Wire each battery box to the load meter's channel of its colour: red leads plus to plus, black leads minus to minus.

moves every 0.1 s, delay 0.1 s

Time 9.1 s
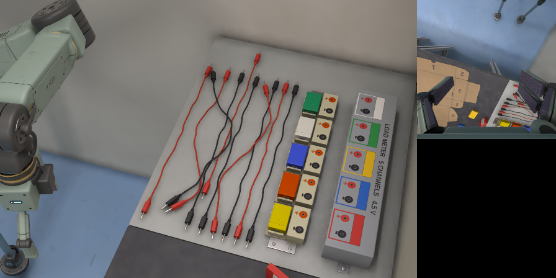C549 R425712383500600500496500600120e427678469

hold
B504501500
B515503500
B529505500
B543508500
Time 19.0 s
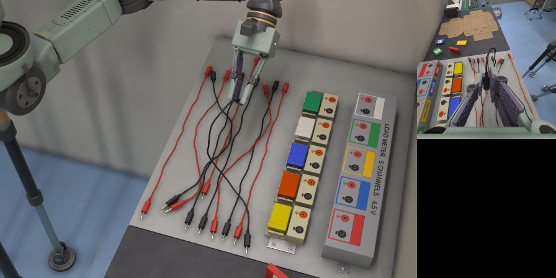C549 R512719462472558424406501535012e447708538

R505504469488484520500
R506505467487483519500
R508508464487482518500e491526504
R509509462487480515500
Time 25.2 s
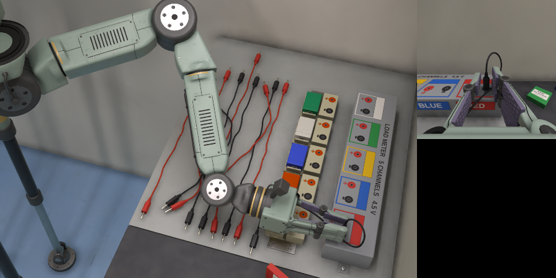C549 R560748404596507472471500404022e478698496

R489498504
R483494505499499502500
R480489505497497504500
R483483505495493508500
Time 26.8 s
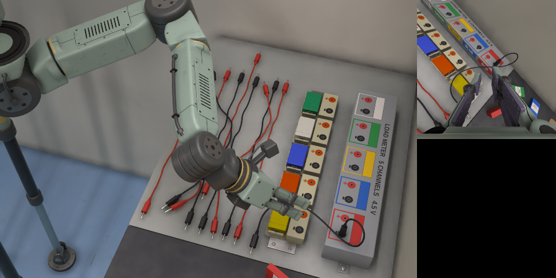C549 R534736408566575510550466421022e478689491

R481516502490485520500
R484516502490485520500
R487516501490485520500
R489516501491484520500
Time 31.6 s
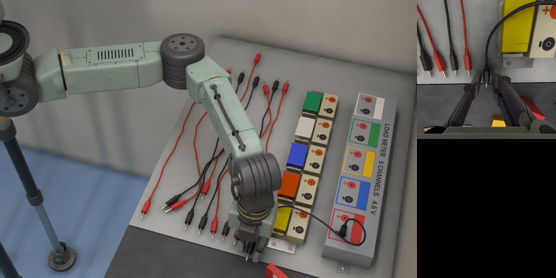C549 R518763401500600500595500469021e482712484

R503488509510500497500
R503492507511500496500
R501497503507500497500
R500499501
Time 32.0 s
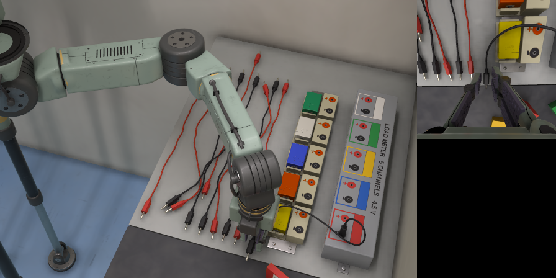C549 R519758405504599512595500469022e483707480

hold
R500500500
R500501500498500501500
R501503501496501502500
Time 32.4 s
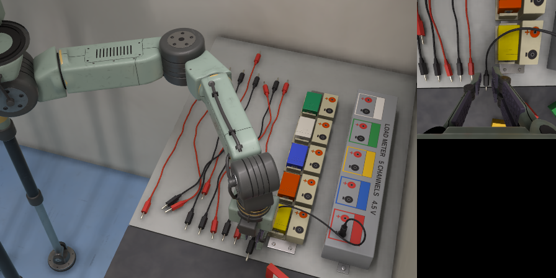C549 R519758405504599512595500469021e483707481

R501506501496501502500
R500511500
R500513500
R500512500
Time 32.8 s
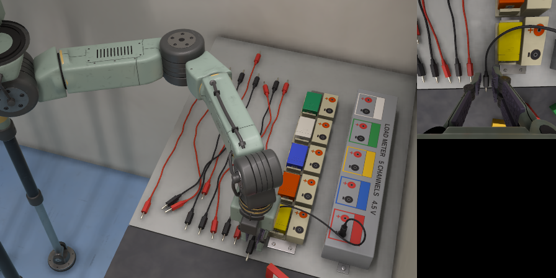C549 R519762405502600508595500468022e482710482

R500507500e500500501
hold
hold
R500502500500500500488
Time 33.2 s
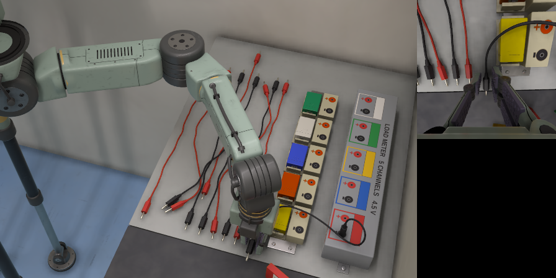C549 R519764405503600508595500468021e482710483

hold
hold
R499502500
hold
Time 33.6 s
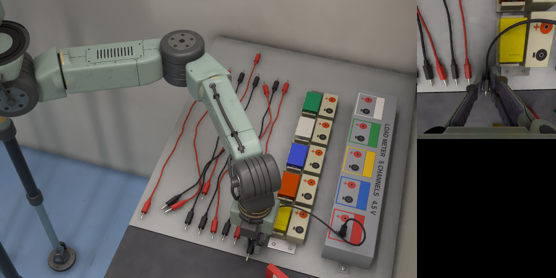C549 R519764405503600507595499468013e482710483

hold
hold
hold
R500494502502502499500
R501486504503505496500
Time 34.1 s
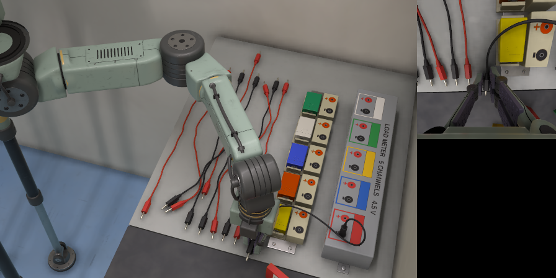C549 R519763405504600508595499467012e482710483

R502477505504510489500
R502473506506515484500
R504471508508517481500
R506471512508517481500e493471515
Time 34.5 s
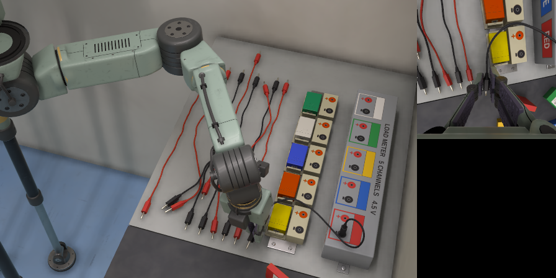C549 R520752408526596514585484449012e481701486

R509471518507517480500e489471525
R513471526506517480500
R517475535504516479500
R518480540503515479500
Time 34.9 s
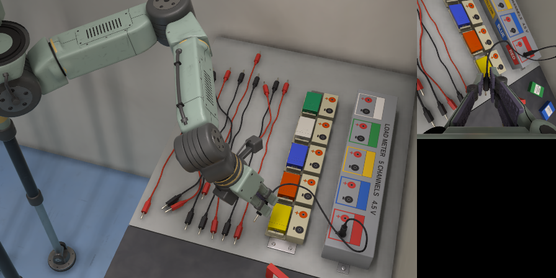C549 R526740418557582512562467429012e475691500

R515487537504516479500
R512493530507517480500
R511498521510516481500e478495532
R510501514511515482500e483496522
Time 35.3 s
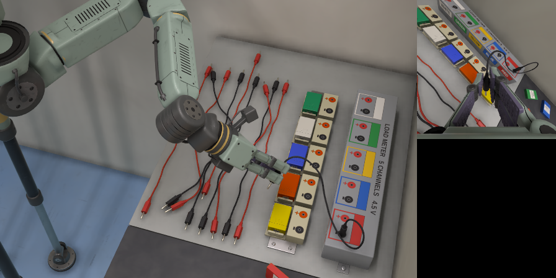C549 R531737432579561502532461414012e464690518

R510505509512516481500e486499518
R509507505512515481500
R509508502512515481500
R508509499512515481500
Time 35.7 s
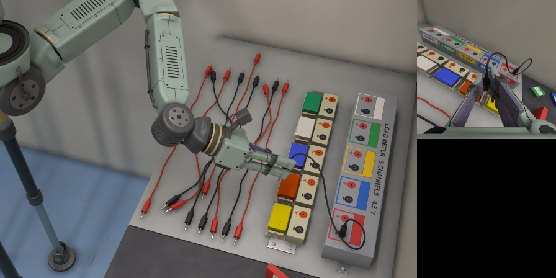C549 R535739434592537491501473404012e459691524

R508509498512514481500
R508509497512514481500
R510509497510513483500
R512509497509511486500
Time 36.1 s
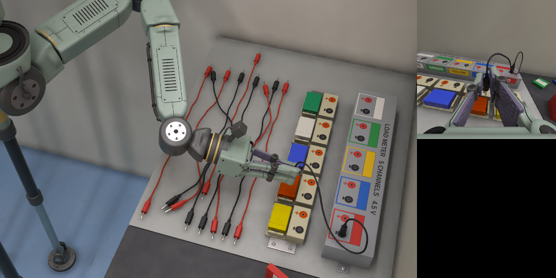C549 R539743433596515476477493403012e458697527

R516508495505506491500
R519507493
R517507494
R511507497
